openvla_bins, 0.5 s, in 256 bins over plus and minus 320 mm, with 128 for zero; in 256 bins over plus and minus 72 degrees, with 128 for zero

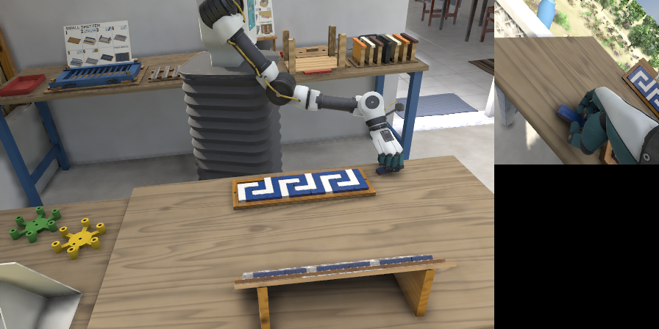R 466 15 1269, 8 85 52, 34 47 -82, 8, tips 18 30 106, 18 62 108, 7 44 71, -10 40 63, -21 39 57. Base. Camera 1536, -8 -85 -52

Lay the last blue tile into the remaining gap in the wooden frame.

127 116 121 128 128 128 0 128 129 128 128 127 127 128 128 126 128 128 127 128 128 127 128 128 128
